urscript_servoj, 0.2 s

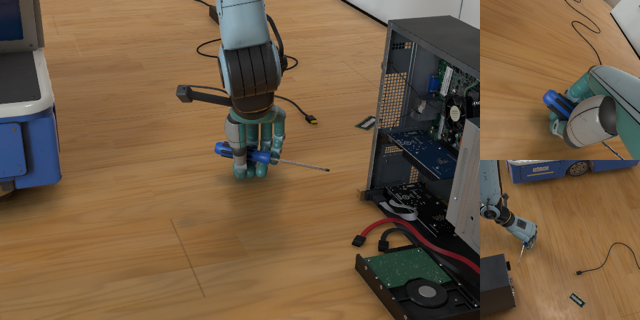R joints -68 103 6 61 -101 -38 17, 344 570 20, 0 0 -100, -91 42 0, 0, tips 19 54 146, 26 67 150, 5 59 148, -15 57 144, -34 74 130. Camera 1283 236 573, -83 29 -47, 32 95 3
servoj([-1.1924, 1.7982, 0.0973, 1.0639, -1.7547, -0.6562, 0.2964])
rq_move(255)
set_thumb([0.019, 0.054, 0.146])
set_index([0.026, 0.067, 0.150])
set_middle([0.005, 0.059, 0.148])
set_ring([-0.015, 0.057, 0.144])
set_little([-0.034, 0.074, 0.130])

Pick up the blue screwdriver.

servoj([-1.1925, 1.7974, 0.0978, 1.0646, -1.7535, -0.6562, 0.2947])
set_thumb([0.019, 0.052, 0.146])
set_index([0.026, 0.068, 0.150])
set_middle([0.005, 0.061, 0.148])
set_ring([-0.015, 0.058, 0.144])
set_little([-0.033, 0.076, 0.130])
